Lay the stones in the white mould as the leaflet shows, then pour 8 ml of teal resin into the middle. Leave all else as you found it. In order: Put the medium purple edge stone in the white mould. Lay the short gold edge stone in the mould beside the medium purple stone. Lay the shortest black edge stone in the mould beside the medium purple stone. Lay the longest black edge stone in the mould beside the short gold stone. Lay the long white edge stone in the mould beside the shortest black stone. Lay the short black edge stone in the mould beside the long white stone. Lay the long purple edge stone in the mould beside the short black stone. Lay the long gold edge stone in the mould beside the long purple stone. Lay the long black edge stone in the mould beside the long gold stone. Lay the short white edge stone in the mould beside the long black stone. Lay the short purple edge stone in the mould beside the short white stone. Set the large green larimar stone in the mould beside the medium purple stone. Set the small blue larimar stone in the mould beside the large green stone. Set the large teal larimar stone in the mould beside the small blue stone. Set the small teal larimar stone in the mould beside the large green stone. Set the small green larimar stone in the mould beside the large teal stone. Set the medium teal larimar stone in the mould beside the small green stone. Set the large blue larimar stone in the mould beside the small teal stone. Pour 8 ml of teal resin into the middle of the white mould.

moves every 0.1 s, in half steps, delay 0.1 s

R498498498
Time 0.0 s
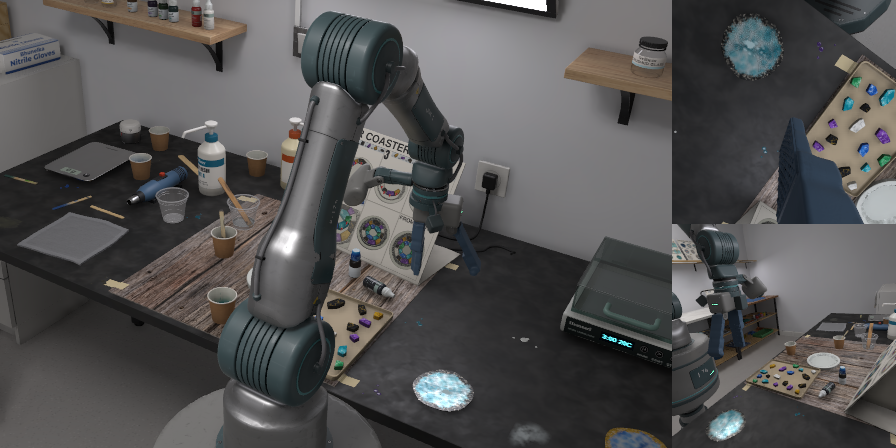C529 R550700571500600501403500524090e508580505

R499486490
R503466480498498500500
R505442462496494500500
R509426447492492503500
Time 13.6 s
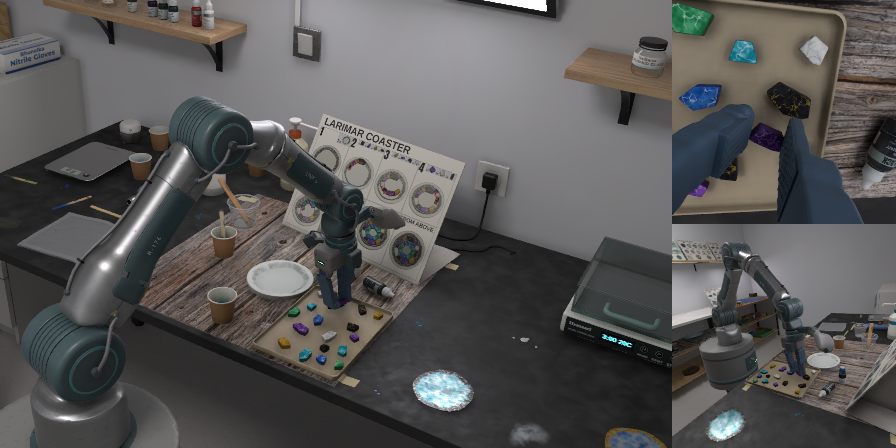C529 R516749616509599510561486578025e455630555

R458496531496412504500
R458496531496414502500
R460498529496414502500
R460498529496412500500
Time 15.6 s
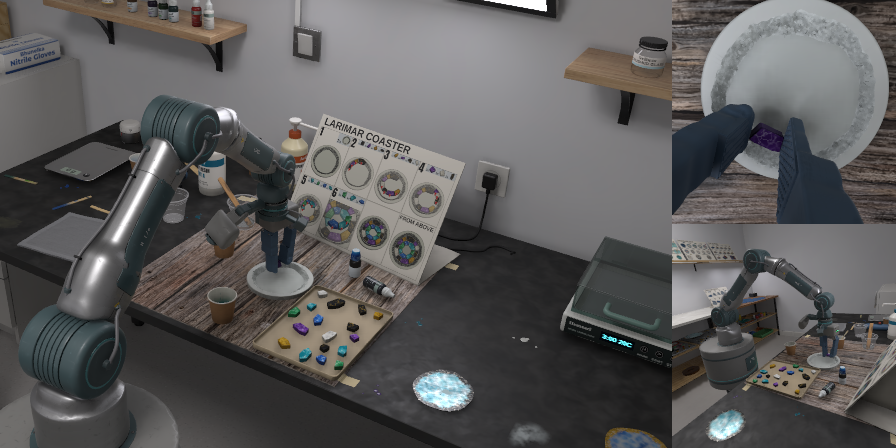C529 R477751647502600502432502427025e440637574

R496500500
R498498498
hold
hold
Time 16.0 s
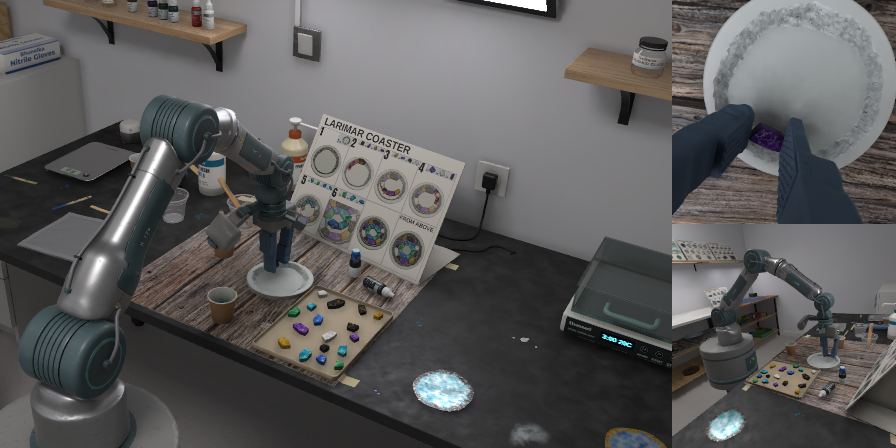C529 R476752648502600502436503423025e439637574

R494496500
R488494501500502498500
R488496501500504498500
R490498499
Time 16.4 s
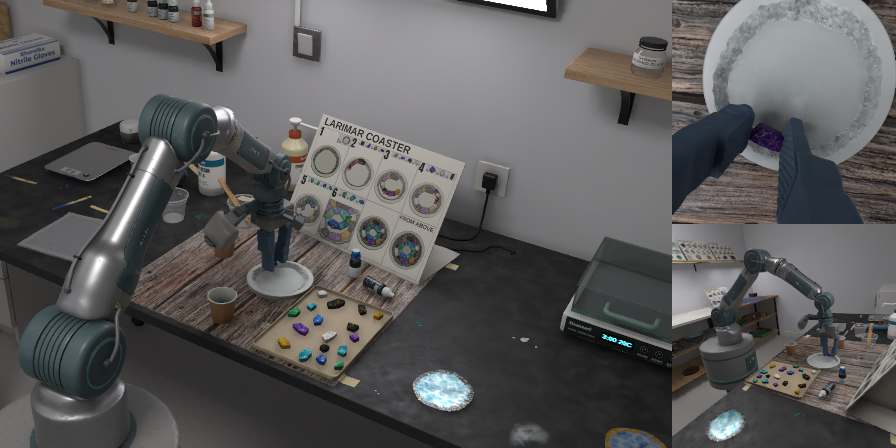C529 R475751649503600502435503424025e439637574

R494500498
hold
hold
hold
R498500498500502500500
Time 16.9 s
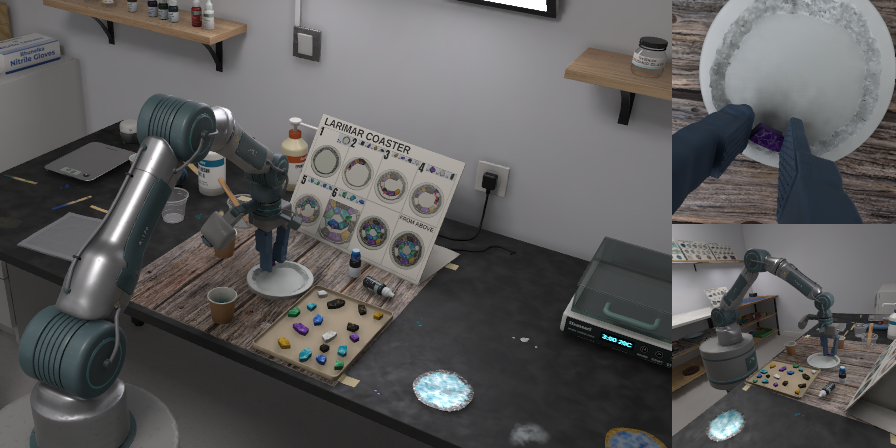C529 R474752649503600502435503424025e438636574

R498502498
R498504498
R498506498502500500500
R500508498
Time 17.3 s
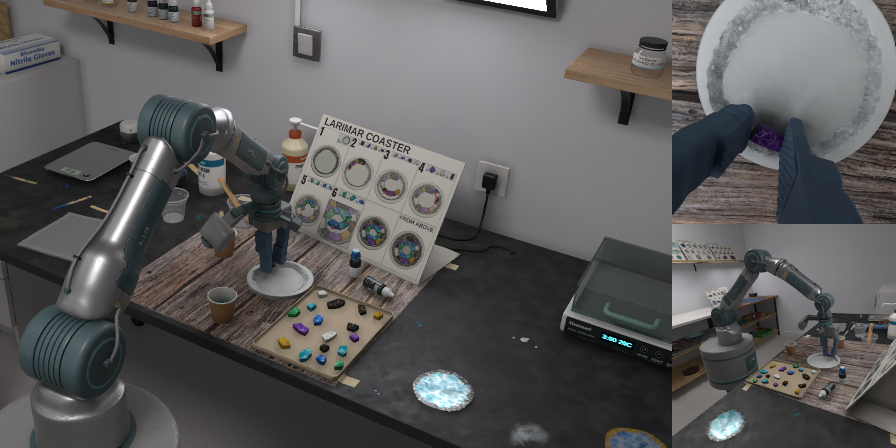C529 R474753649503600502434503425025e438637575

R500508498
R498506498
R498502498500500500504
hold
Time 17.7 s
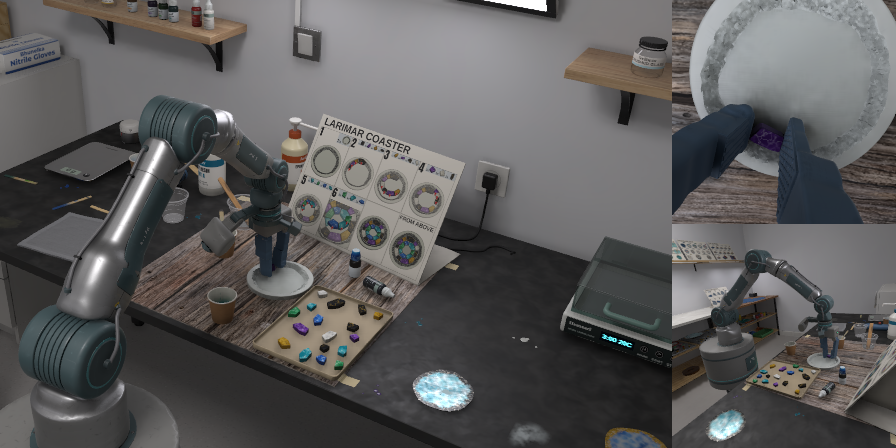C529 R474755648502600503434504425025e438637575

R500494500
R498484500
R500474498
R513474489500498502500
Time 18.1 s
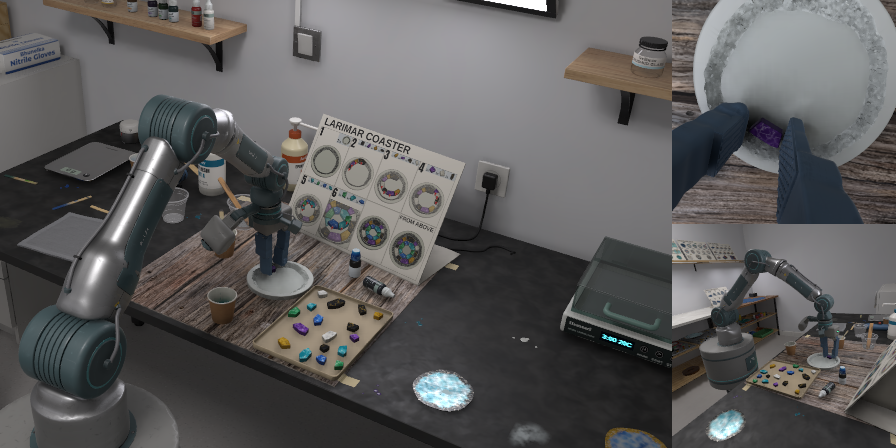C529 R474753649502600503434504425029e438637575

R531482480500496502488
R552486466502494504500
R569486455504492506500
R587484446504490506500
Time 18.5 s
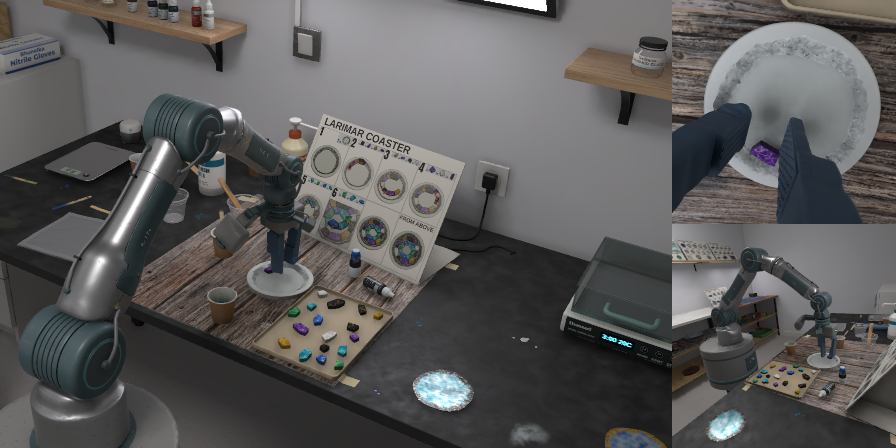C529 R483750643500600504437503422020e441635571

R594486442502490506500
R600490437503488508500
R600494437503488508500
R600496437502490506500
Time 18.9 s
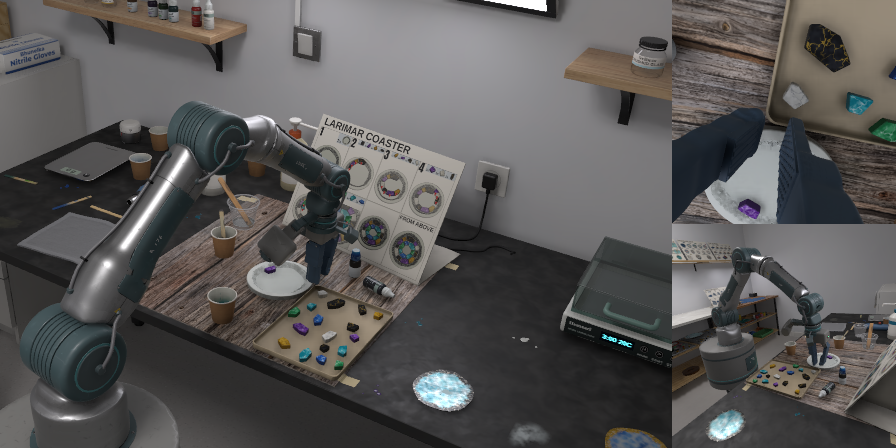C529 R504748630493600506444502417017e453636564

R596498439502490506500
R587502446502490506500
R573504455502492504500
R554502466500494502500
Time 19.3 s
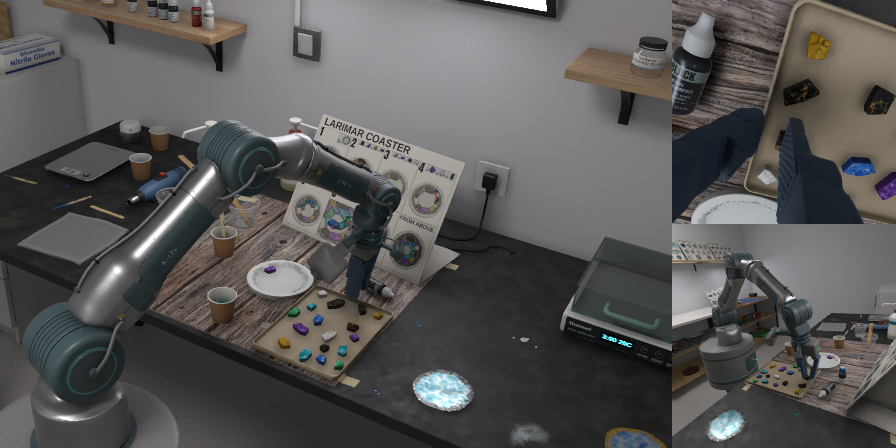C529 R525748618488599508451501413017e466641559

R536502474500496500500
R521502483500498500500
R511502491
R506500496500500500500
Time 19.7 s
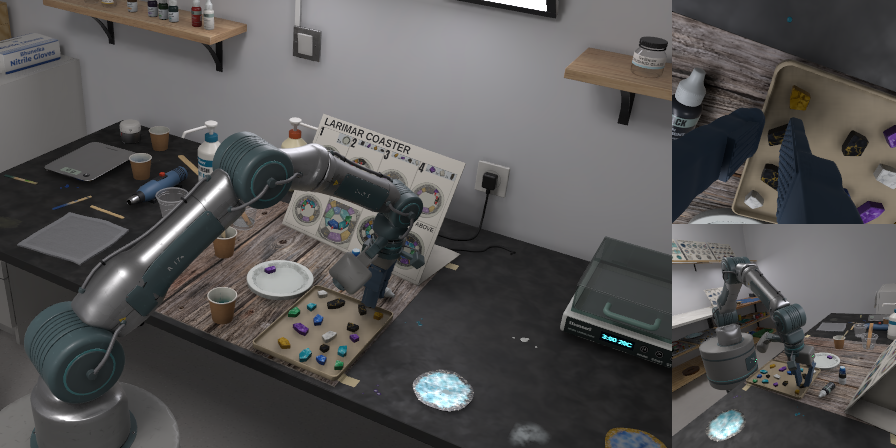C529 R532749613486599508453500412017e472646556

hold
hold
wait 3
R496496500
hold
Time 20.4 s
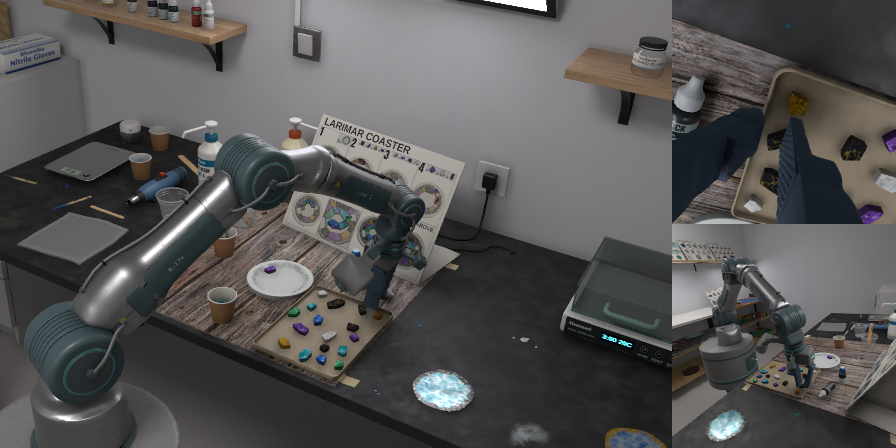C529 R533749613486599507453500412017e472646556

R498496500
hold
hold
R502508494
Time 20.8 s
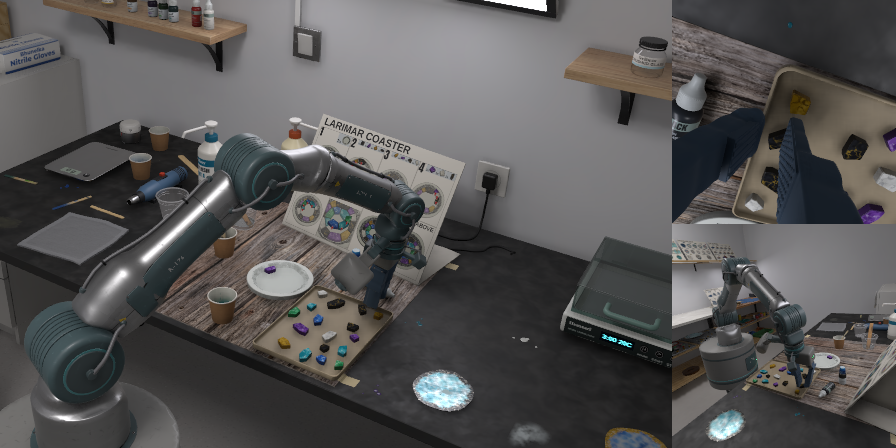C529 R533749613486599507453500412017e472646556

R505518492500498498500
R504518494
R500510498
R498504498500500500500
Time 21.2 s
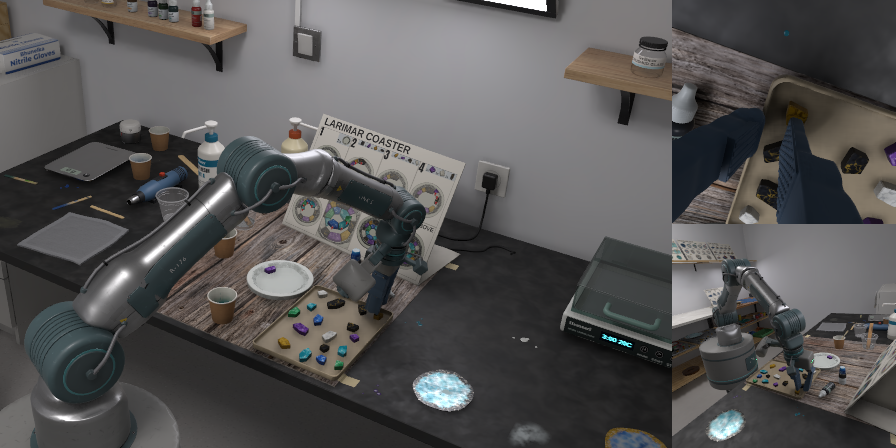C529 R534752612487599507454500411017e473648556

hold
R494502494
R489502491
R481502487
R477504483
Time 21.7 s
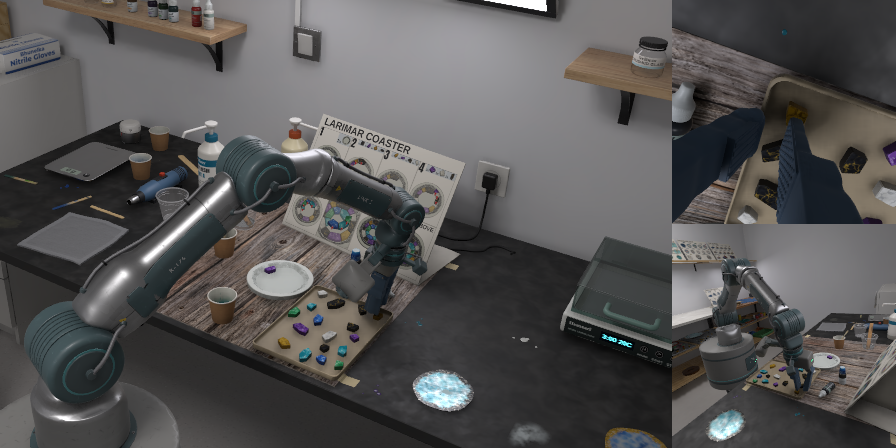C529 R533752612487599507454500411017e473647556

hold
R492502495
R494496496
R496488496498500502500
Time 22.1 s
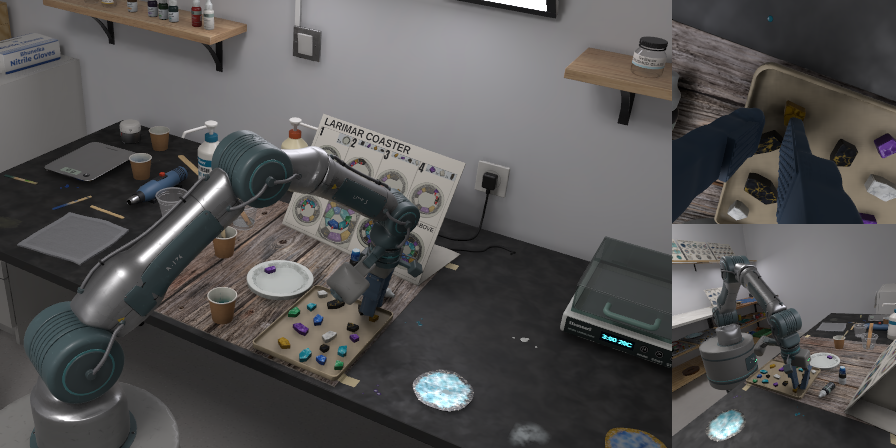C529 R531753610487599507454500411017e472645555

R500484494490500501500
R505486490480500501500
R509492485468498502500
R513496481460498503500
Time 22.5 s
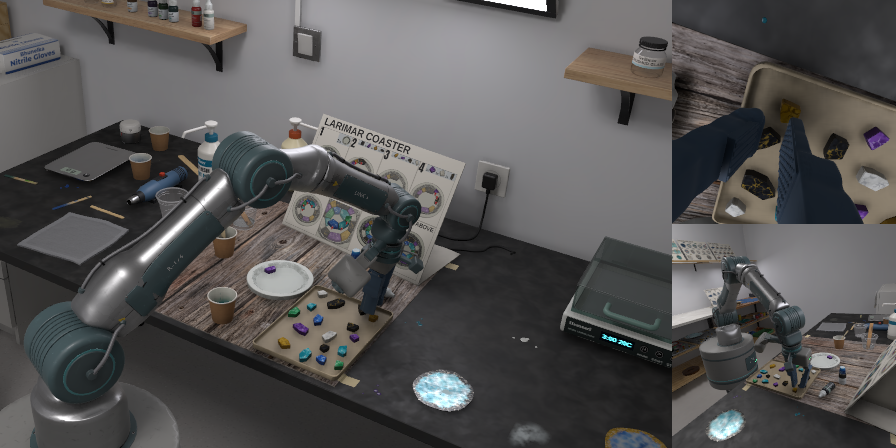C529 R531751609486599500454493411017e472646557

R509498483464496500500
R507498486472496500500
R503498490482498501500
R502502494490498501500
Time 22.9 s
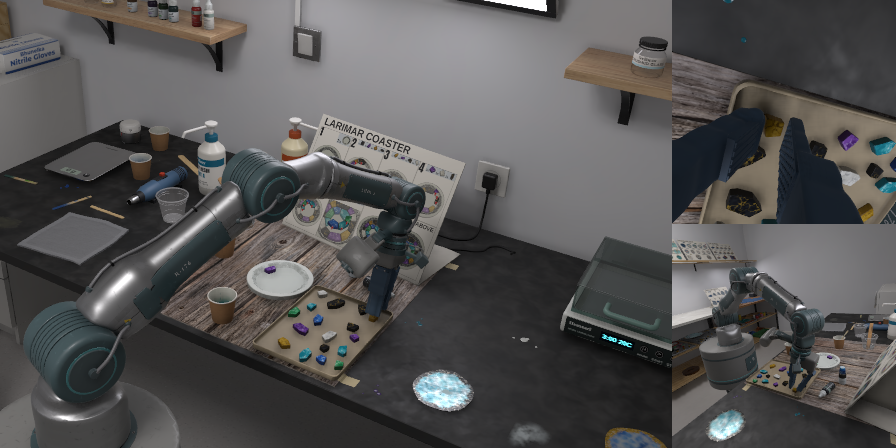C529 R534750606484595474456470415017e475658564

hold
hold
hold
R496504496498496500500
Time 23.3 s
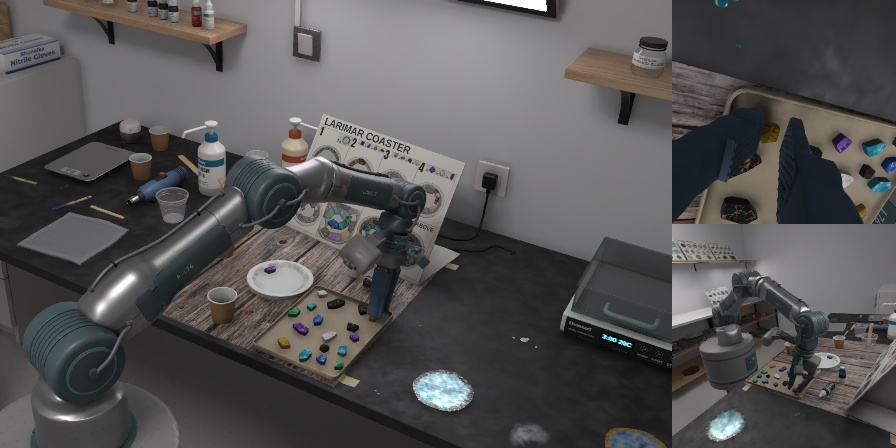C529 R534751605484594470457466416017e475660566

R493512492498492500500
R496514494
R498510496
R498508498
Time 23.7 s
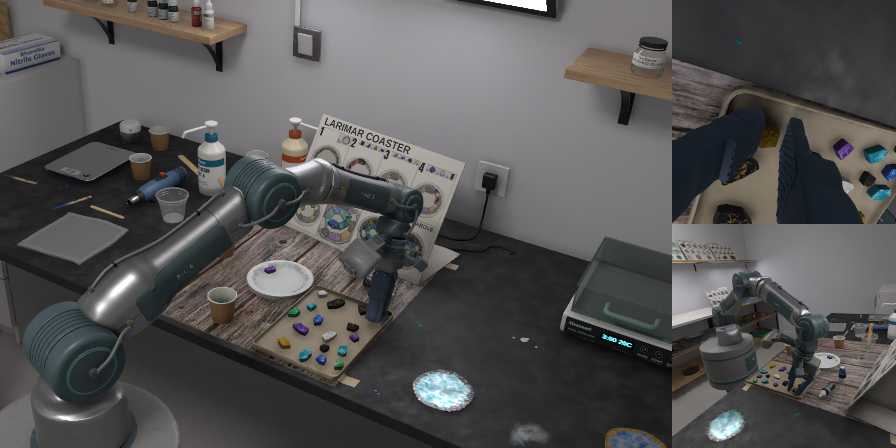C529 R534754604485594469460465415017e475661566

R498506498
R498502498
hold
R498500498
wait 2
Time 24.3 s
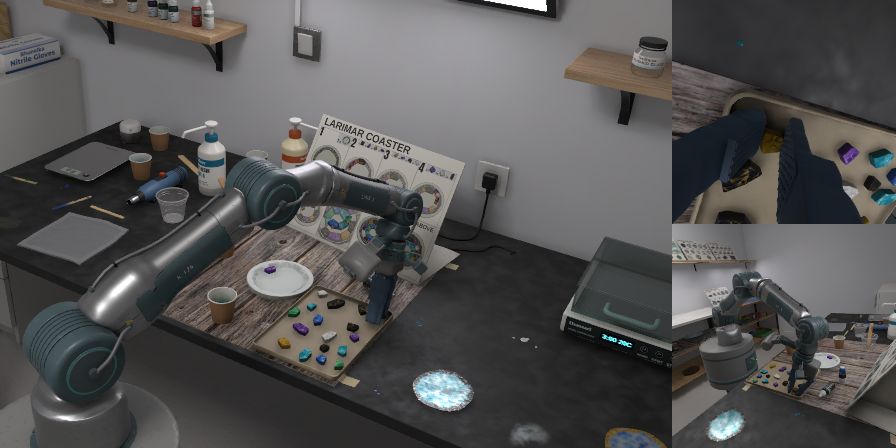C529 R534755604485594469460466415016e476661566

hold
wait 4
R498498496500500500495
hold
hold
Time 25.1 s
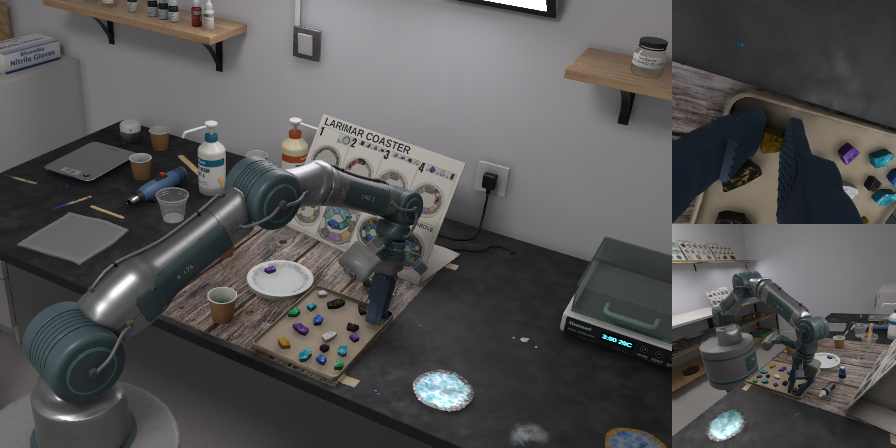C529 R534755604485594469460466415017e476661566

R498500498500500500505
hold
hold
hold
R498498496500500500505
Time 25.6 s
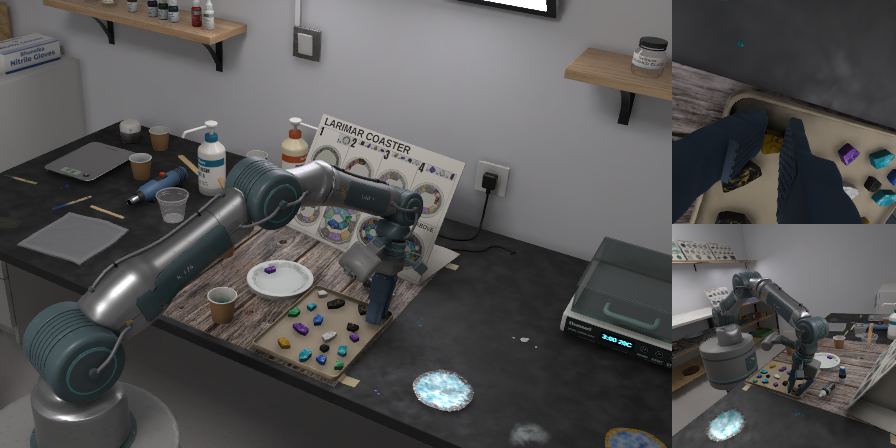C529 R534755604485594469460466415015e476661566

R498496496
R498482498
R494468500
R483470511502496498500
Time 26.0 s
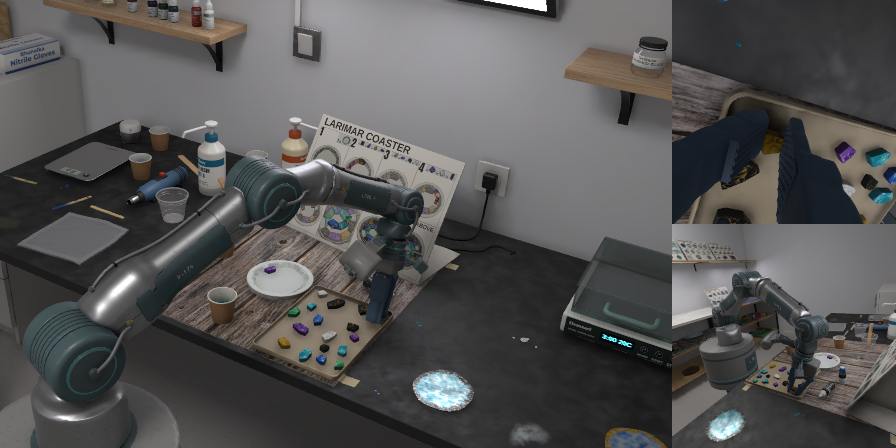C529 R534753604485594469460466415015e475661566

R470482524506490496500
R453486541510486495500
R436488556514482495500
R422490569518476495500
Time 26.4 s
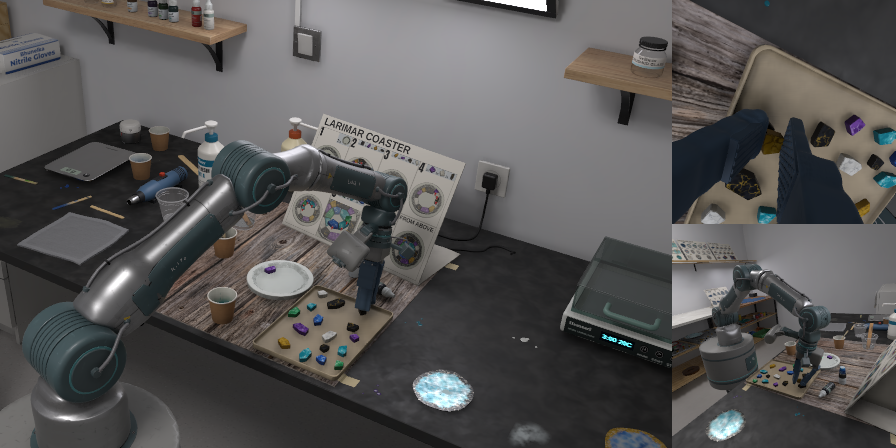C529 R526750611490596473466471410015e470654567

R413490578520472495500
R409492580522472497500
R409496580522472499500
R409500580522474499500
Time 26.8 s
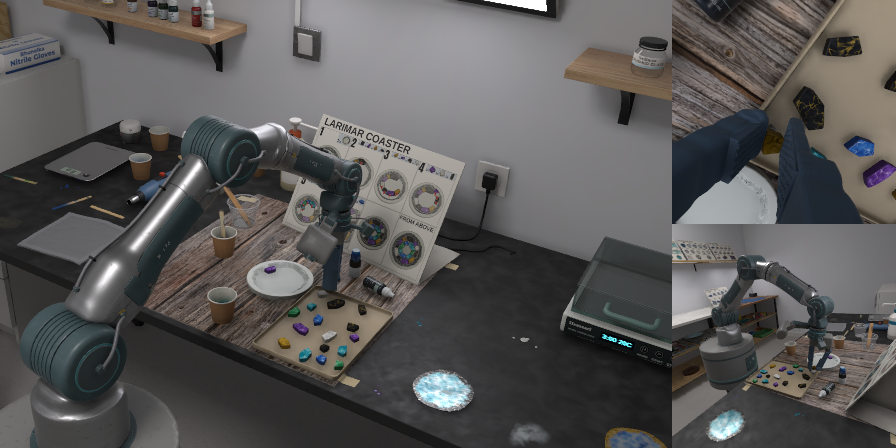C529 R508749628498599486485486402015e457644570

R411504578522474499500
R420506569520476501500
R434504559516480501500
R449504545512484501500
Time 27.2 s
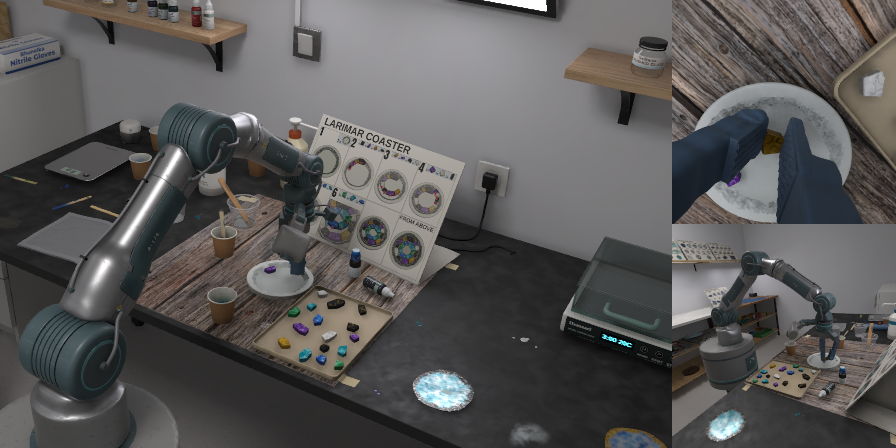C529 R490750645501600500504500400015e447640573

R462506533510488501500
R477506518506494502500
R487502509504496502500
hold
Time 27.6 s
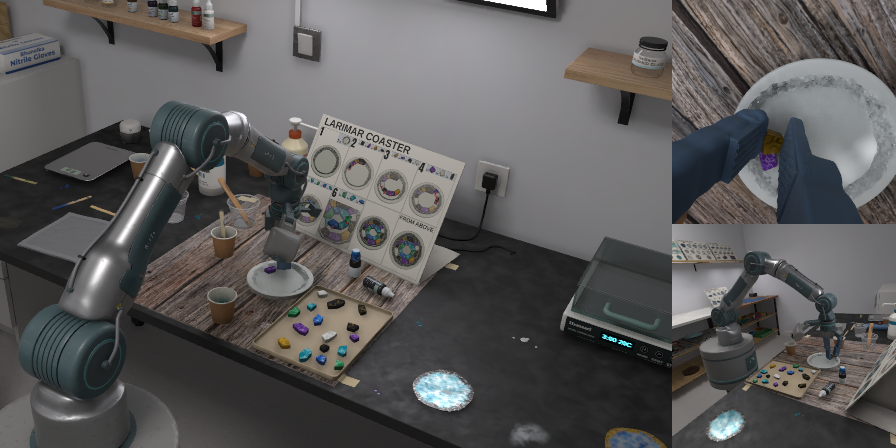C529 R483752651500600506511506401015e443640575

hold
hold
hold
R498500498500504500500
R498504498500506500500
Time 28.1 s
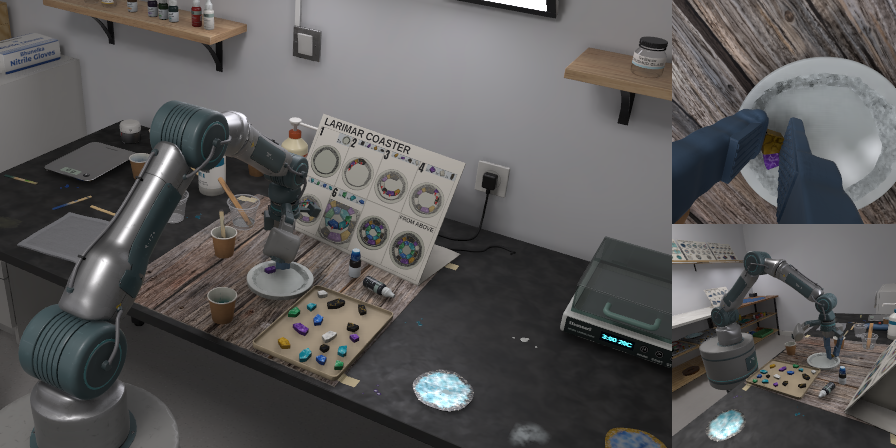C529 R483752651499600507512507401015e443640575

R498508500
R498508500
R498508498
R498508498
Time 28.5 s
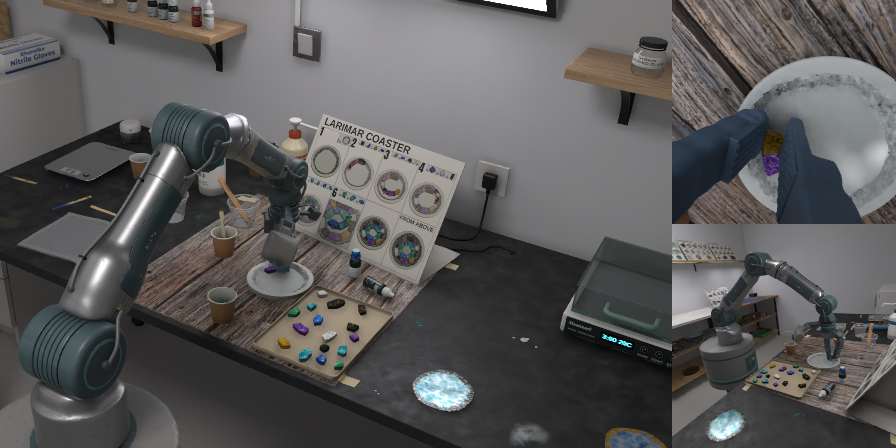C529 R483754652499600507510507401015e444641575

R498506498
R498502498500500500514
R498498498500500500503
R500496498
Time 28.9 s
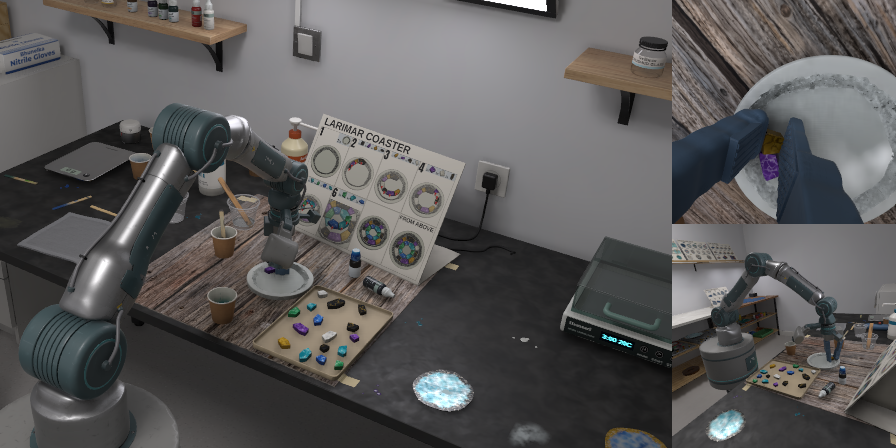C529 R483756651499600507510507401019e444641576

R498486500
R500476496
R505474480498494500500
R513480459494488498500
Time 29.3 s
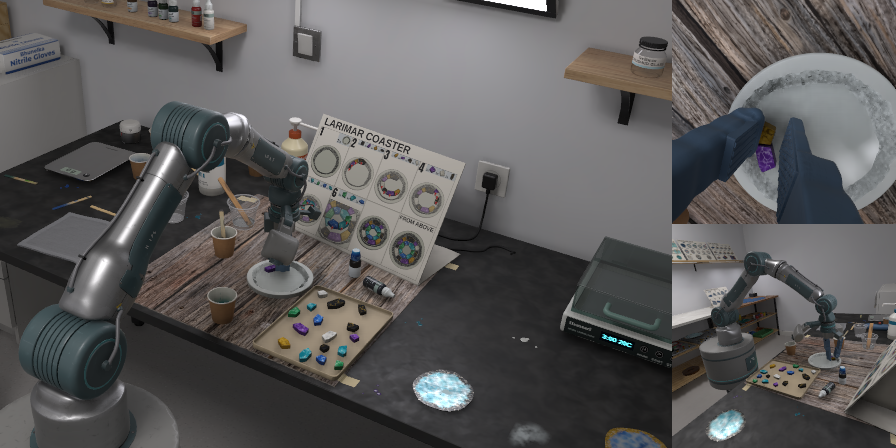C529 R483753651499600507510507401018e444640575

R522486434490480497500
R528486410486474497500
R537486389482468495503
R542488377480462493500
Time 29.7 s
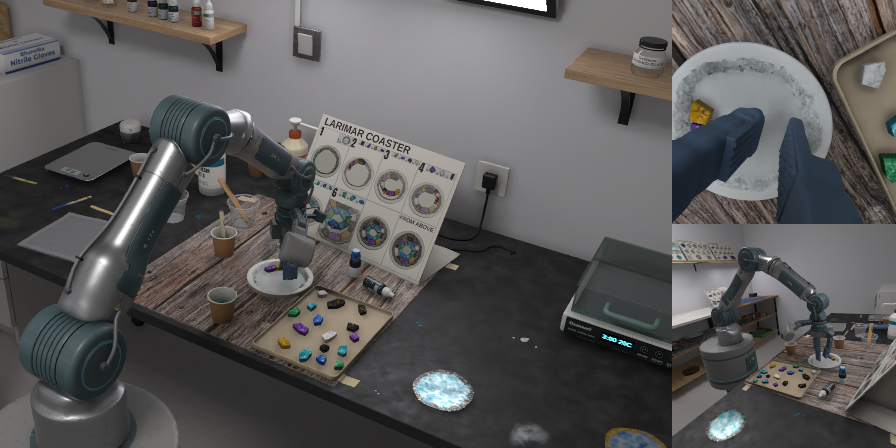C529 R488750635501600498527498404018e445635569

R544492373479460491500
R544494371479460491496
R544498371481462489500
R542500373481462487500
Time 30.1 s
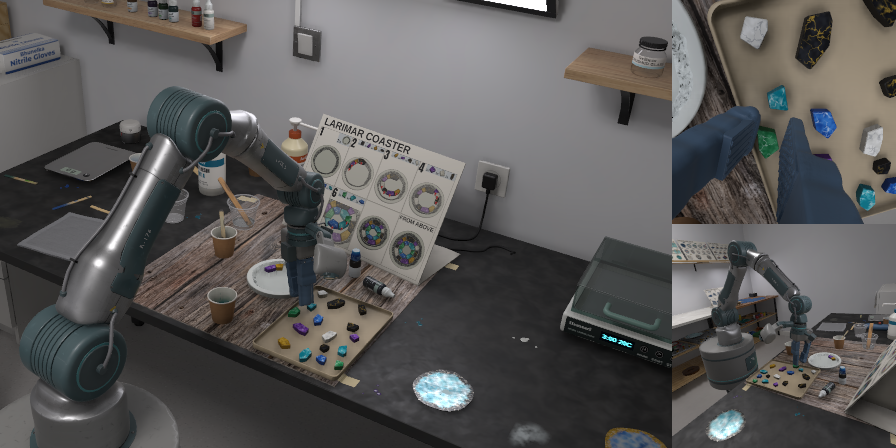C529 R498749607509599486553483417021e446628559

R537502387483466487506
R532502406487470487500
R523504428491478489500
R517504449493484492500
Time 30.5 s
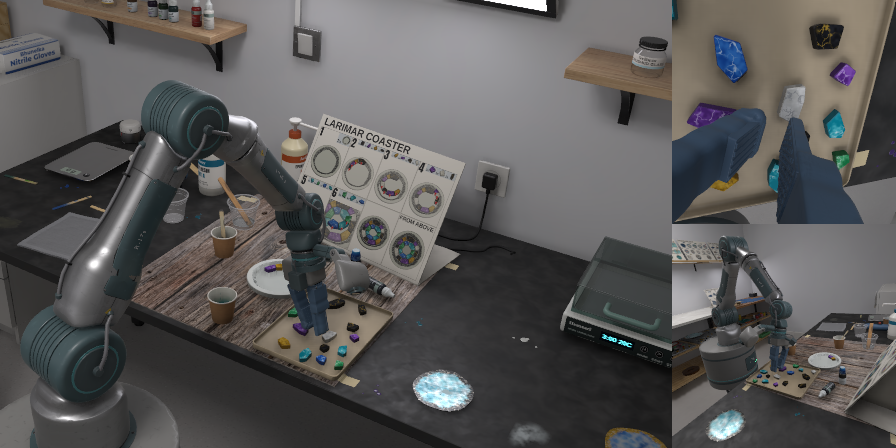C529 R506750585522595480569470434016e446622550

R510504467496490494500
R505502480498496496500
R499498492498498498500
hold
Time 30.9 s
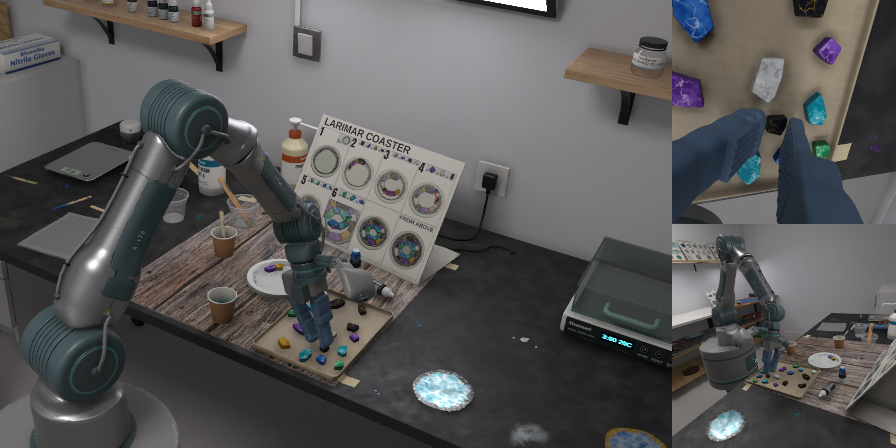C529 R508751579526594479572466440016e446621547

hold
R498498498
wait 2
R504504496500504500500
R507512491502506498500
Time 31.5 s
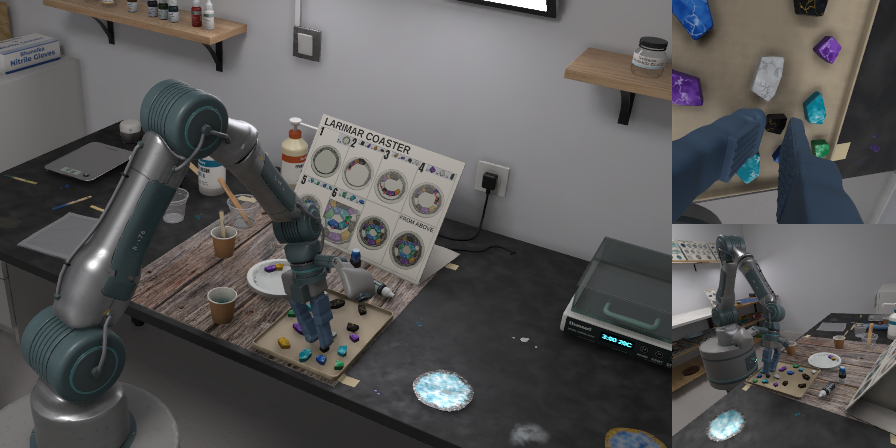C529 R508751578526594478572466440016e446621547

R506516494
R500512496500500500500
R498508498
R500504498
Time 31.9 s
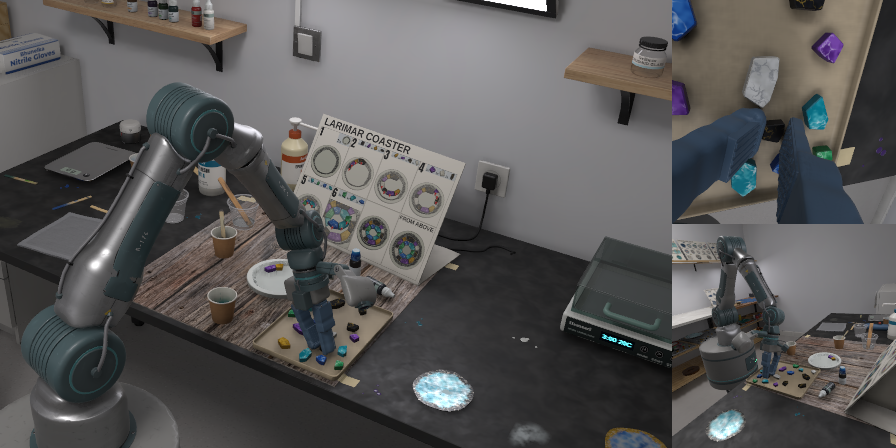C529 R510755577526594478571466438016e448622548

hold
R498498498500500500495
hold
hold
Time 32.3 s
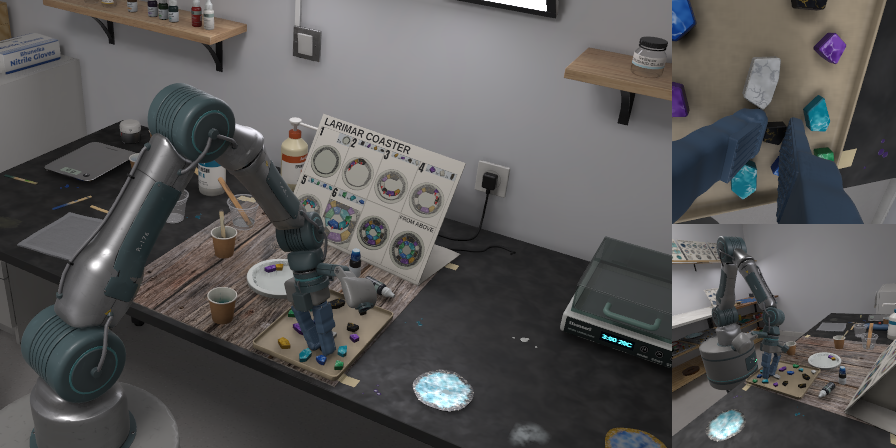C529 R510755577526594478571466439015e448623548

hold
R498496500
R498482500
R498470500500502500500
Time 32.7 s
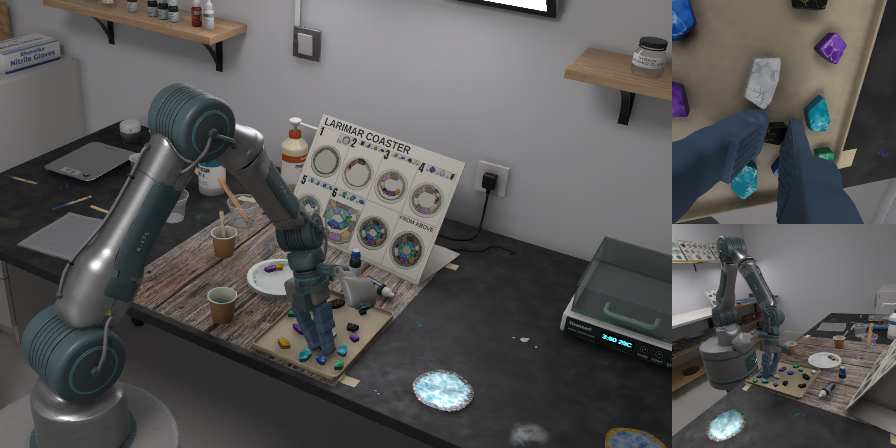C529 R510755577526594478571466439014e448623548

R493472509500514500500
R485484521500528500500
R478490538502542500500
R471492548502558502500
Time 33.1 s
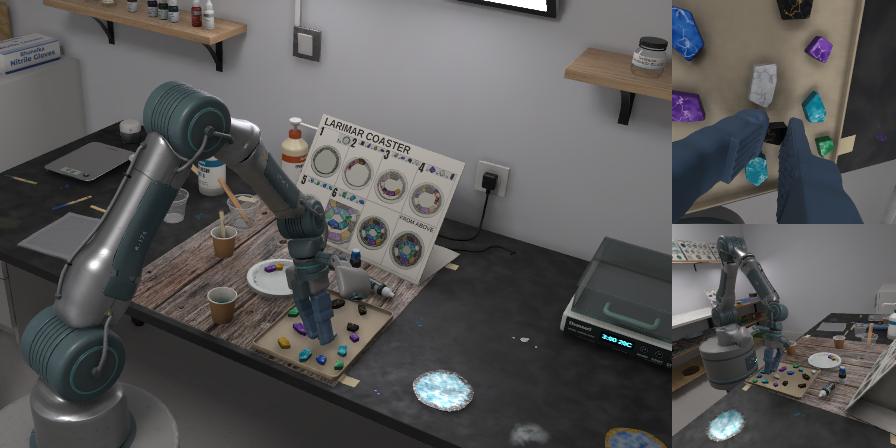C529 R508750581522594475561466429014e447622548

R466492558502572502500
R460492567504580502500
R459492571504582502500
R459494571504584502500
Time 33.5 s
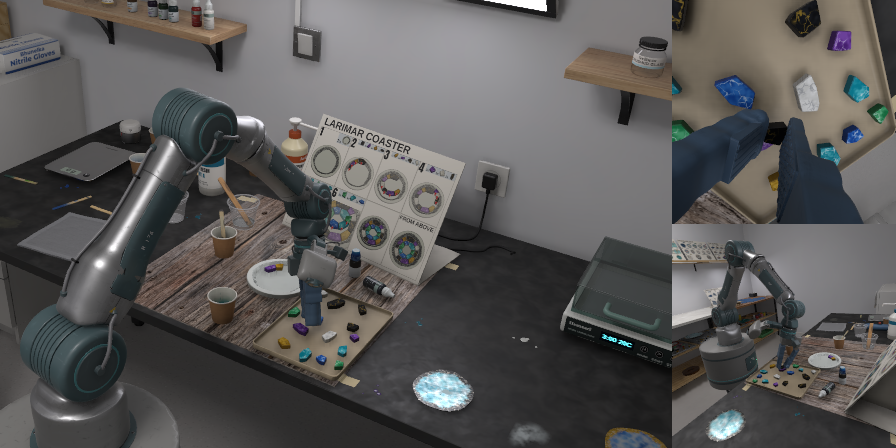C529 R500749595506595469514468406014e448627557

R459496571506584502500
R459498571506584500500
R459498571506586500500
R459498571506586500500
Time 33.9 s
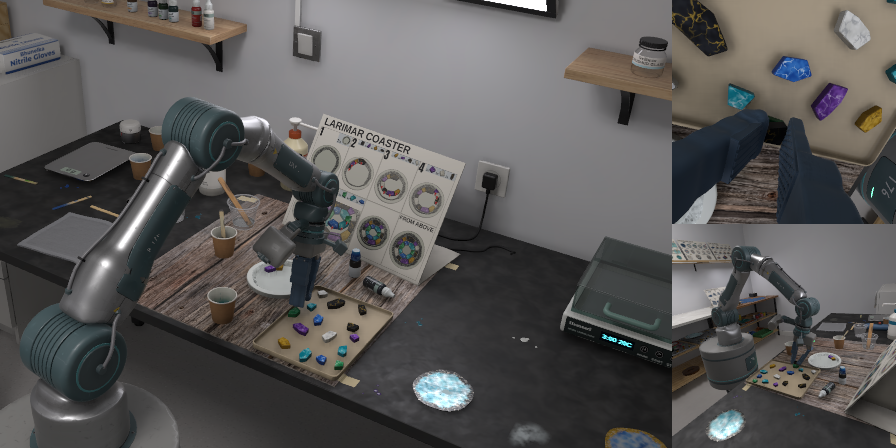C529 R492749610488596474455471416014e451634564

R459500571504584498500
R459500571504584498500
R459502571504584496500
R461502571504584496500
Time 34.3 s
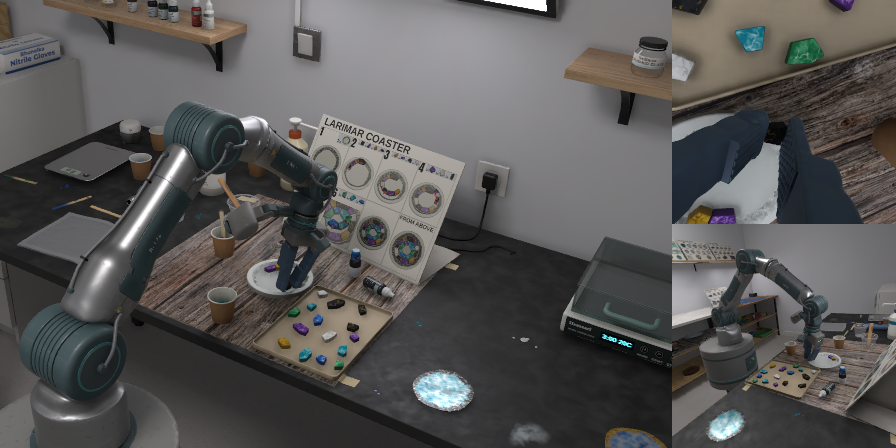C529 R483749626477597487412474459014e450637568

R459502571504586496500
R460504569504584494500
R464504563504574494500
R471504552504562496500
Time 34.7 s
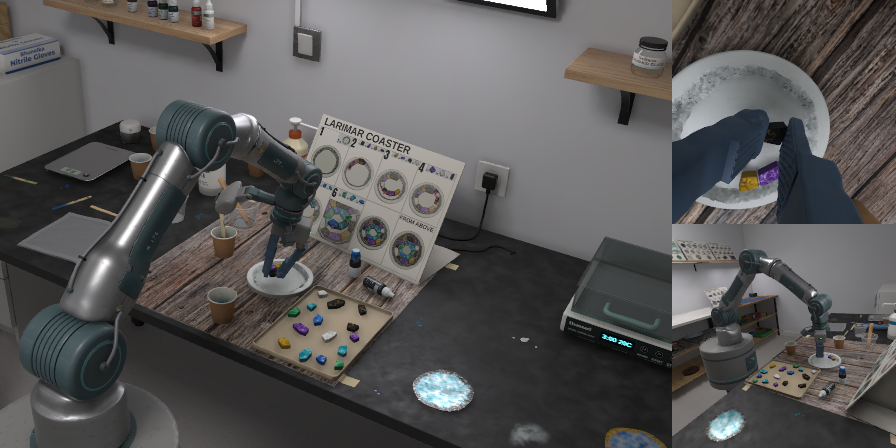C529 R475750642478597502404478519014e447638571

R479504540502548498500
R484502527502534498500
R489502517502520498500
R495500508502512498500
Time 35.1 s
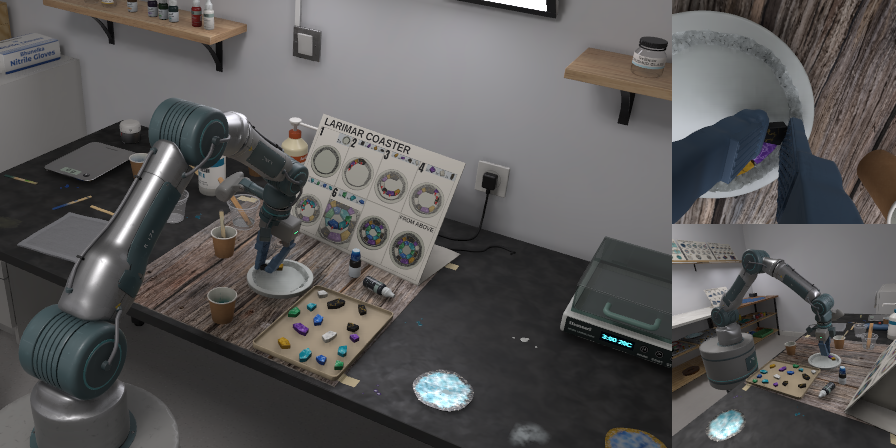C529 R470752650481598510415479549014e443638573

hold
hold
R498498498
hold
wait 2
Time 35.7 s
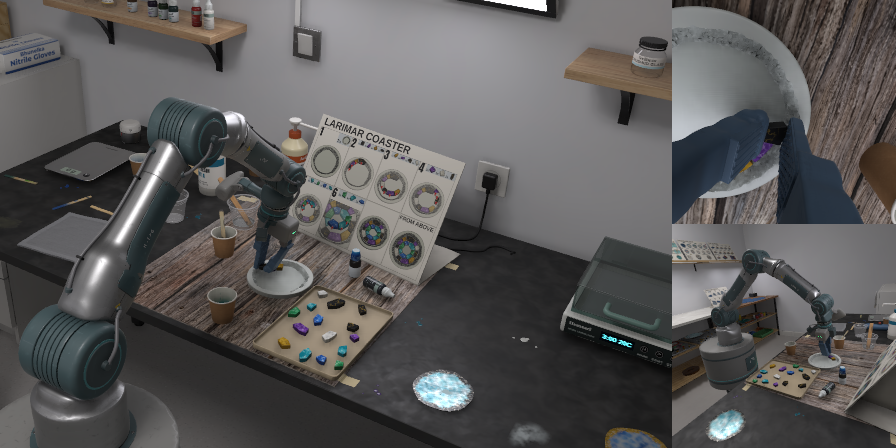C529 R470752651482598511417479552014e443638573

R498496502500508500500
R496496506500514500500
R496498506500510500500
R498500502
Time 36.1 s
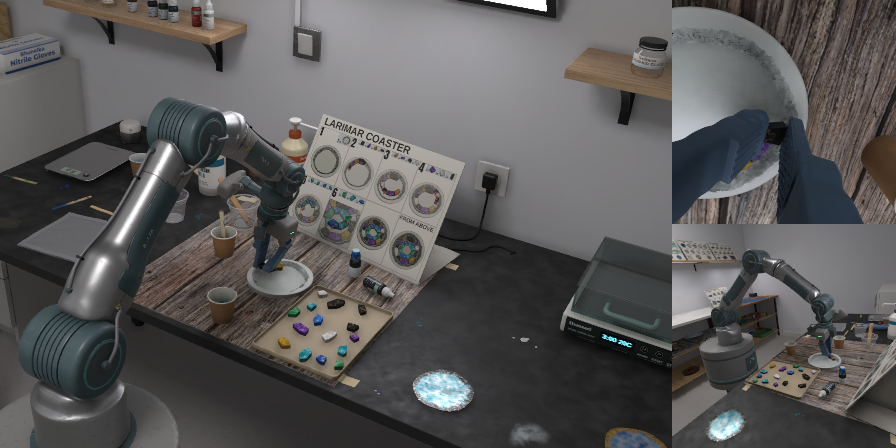C529 R470752651483598512420479557014e442638573

R498504500
R498506498
R498504498
R500500498500500500514
